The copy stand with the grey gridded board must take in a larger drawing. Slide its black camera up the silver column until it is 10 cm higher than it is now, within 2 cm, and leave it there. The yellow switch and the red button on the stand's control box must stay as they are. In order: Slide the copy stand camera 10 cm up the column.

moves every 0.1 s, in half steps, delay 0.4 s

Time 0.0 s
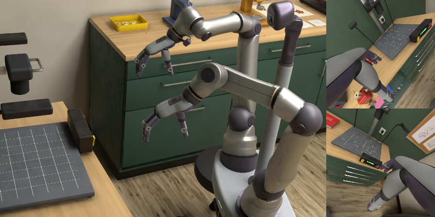C530 R511729700500600500400500491105t516488636i528615637m505616638r482616634 L520729595500600500600500509106t517512636i528385637m505384638r482384634

hold
R490498490497496503500
R476494475492490506500
R463492460486484512500
R452490449482480516500
R444488445479478519500
R443488444480478522500
R444488448480480525500
R444492448481480526500
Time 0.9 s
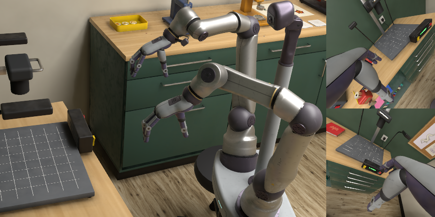C530 R504728694494600493402493482105t516488636i528615637m506616638r482616634 L520729595500600500600500509106t517512636i528385637m506384638r482384634

R446492450481482526500
R446492450480484528500
R445494454481486529500
R448496457483490530500
R446496458483492533500
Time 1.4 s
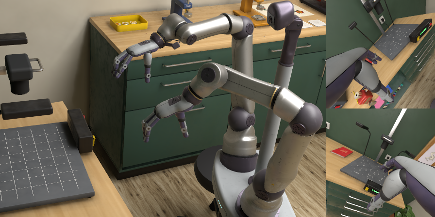C530 R490725680479594475410471468105t516488636i528615637m505616638r482616634 L520729595500600500600500509106t517512636i528385637m505384638r482384634

R449496458483494533500
R448498459484498532500
R448498462486502533500
R449498464487504534500
R451502465487506534500
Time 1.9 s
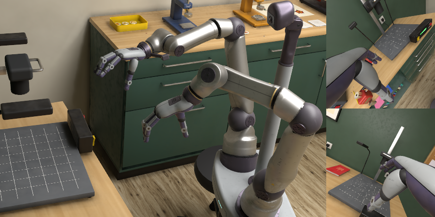C530 R474722666458580457426443464105t516488636i528615637m505616638r482616634 L520729595500600500600500509106t517512636i528385637m506384638r482384634

R452502466488510533500
R454502468490514531500
R455502469490516531500
R455504469491518530500
R457502473491520530500
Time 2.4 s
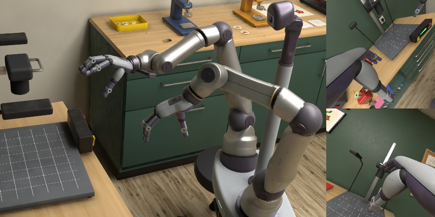C530 R459721655436557449448419474105t516488636i528615637m505616638r482616634 L520729595500600500600500509106t517512636i528385637m506384638r482384634

R458504475493522529500
R464504480494520524500
R474502484495516517500
R486502492496510510500
R493502496499504504500
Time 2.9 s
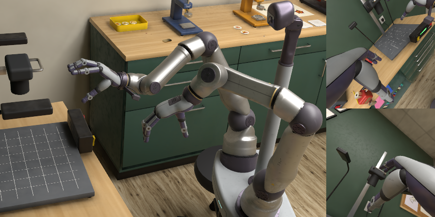C530 R444720647414529458473404489105t516488636i528615637m505616638r482616634 L520729595500600500600500509106t517512636i528385637m505384638r482384634

hold
hold
R496500499
R468502487
R440502474
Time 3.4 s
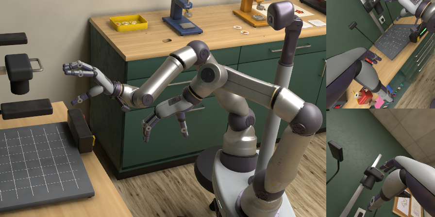C530 R439720645407517467483402494105t516488636i528615637m506616638r482616634 L520729595500600500600500509106t517512636i528385637m506384638r482384634

R424504467
R428500469
R444498475
R466492487
R479486494
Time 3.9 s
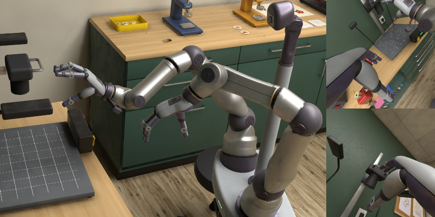C530 R430721641407518467483402494105t516488636i528615637m505616638r482616634 L520729595500600500600500509106t517512636i528385637m505384638r482384634

R488480495
R496474496
R500468500
R500458500
R500446500m500507499
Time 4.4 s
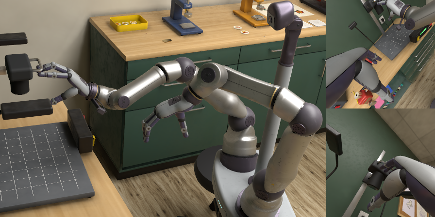C530 R418718637407518467483402494105t516488636i528615637m505616638r482616634 L520729595500600500600500509106t517512636i528385637m505384638r482384634

R500442500501498501500m500509499
R500440500m500510499r500503499
R500440500m500511498
R501442501m500512498r500503499
R501446501m500512498
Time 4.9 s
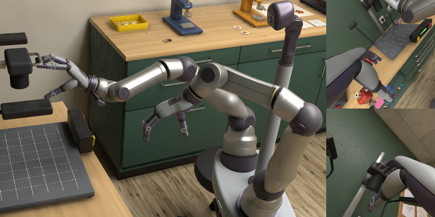C530 R418711636407518467483402494105t516488636i528615637m506610638r483614634 L520729595500600500600500509106t517512636i528385637m506384638r482384634

R501454501m500512498
R501464499m500512498r500502500
R501474499m500512497r500501500
Rm500512497r500499500
hold
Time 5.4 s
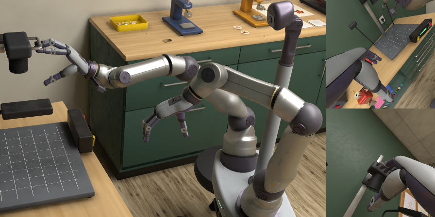C530 R418696636408517466484402494105t517488636i528615637m505613638r482616634 L520729595500600500600500509106t517512636i528385637m505384638r482384634

R500498500
hold
R501498501
R507504504
R520512508501502499500
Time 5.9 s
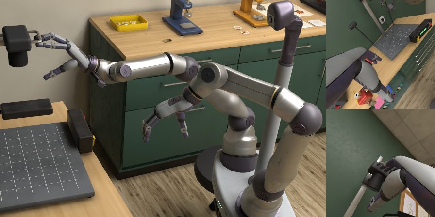C530 R418692636407517466484401494105t517488636i528615637m505616638r482616633 L520729595500600500600500509106t517512636i528385637m506384638r482384634

R546516518m500506498
R570520527m500502500
R586522534m500493502
R590524532m500492502
R577520528m500493501
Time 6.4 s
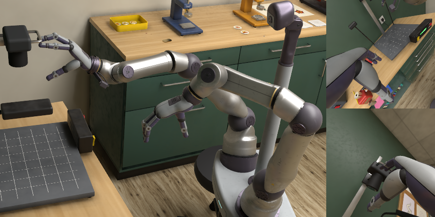C530 R421694638407517467484401494105t517488636i528615637m505624636r482616633 L520729595500600500600500509106t517512636i528385637m505384638r482384634

R559516522
R530510512
hold
R499504499
hold
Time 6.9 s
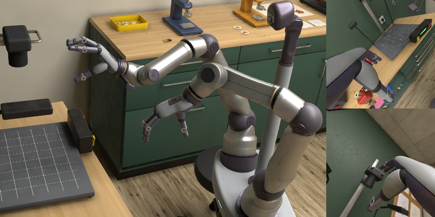C530 R443698646407517467484401494105t517488636i528615637m506617637r482616633 L520729595501600500600499509106t517512636i528385637m506384638r482384634

hold
hold
hold
hold
hold
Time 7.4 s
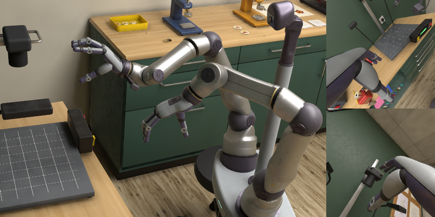C530 R446699647407518467484402494105t517488636i528615637m506616637r482616633 L520729595500600500600500509106t517512636i528385637m506384638r482384634

hold
hold
hold
hold
hold
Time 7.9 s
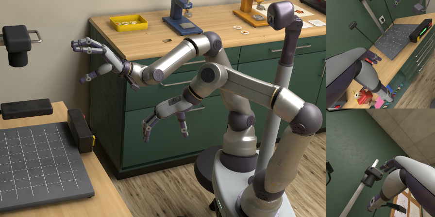C530 R446699647407518467483402494105t517488636i528615637m506616637r482616633 L520729595500600500600500509106t517512636i528385637m506384638r482384634

hold
hold
hold
hold
hold
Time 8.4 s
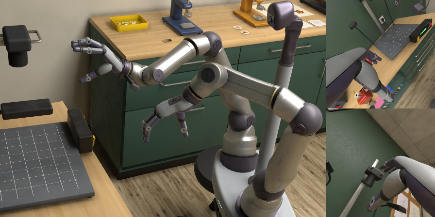C530 R446699647407518467483402494105t517488636i528615637m506616637r482616633 L520729595500600500600500509106t517512636i528385637m505384638r482384634

hold
hold
hold
hold
hold
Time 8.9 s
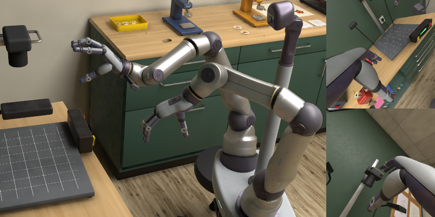C530 R446699647407518467483402494105t517488636i528615637m506616637r482616633 L520729595500600500600500509106t517512636i528385637m506384638r482384634

done
